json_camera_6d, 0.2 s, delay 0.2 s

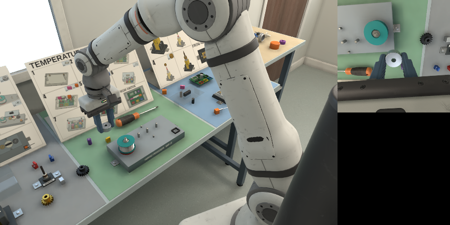R -198 41 795, 1 79 61, -73 42 -54, 30. Camera 644, -1 -80 -60
{"arm": {"position": [-0.198, 0.041, 0.795], "rotation": [0.687, 0.438, -0.579, -0.726, 0.422, -0.543], "gripper": 0.030}}

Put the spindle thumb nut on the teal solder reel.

{"arm": {"position": [-0.145, 0.038, 0.791], "rotation": [0.429, 0.549, -0.717, -0.903, 0.270, -0.333], "gripper": 0.000}}
